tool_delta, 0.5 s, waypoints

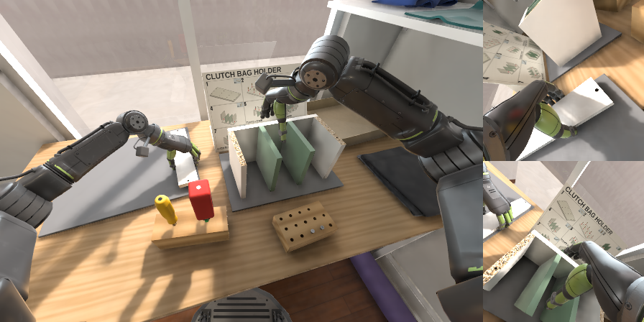R 91 308 420, 0 100 0, -34 0 94, 96, tips 15 -12 123, 21 106 124, 4 106 125, -13 107 122, -28 104 102. L -207 495 440, -1 100 -1, -94 -1 -33, 60, tips 16 -6 126, 21 -81 125, 4 -81 125, -13 -81 122, -28 -88 110. Base. Head 0 47. Camera 526, 0 74 68, 100 0 0

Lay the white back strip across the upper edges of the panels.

R501501493503513505494t500506501i500490501m500494500r500495500l500497502 L502493430507514487485t501461493i499525495m500511498r501508499l500500500 B500500500 E499500
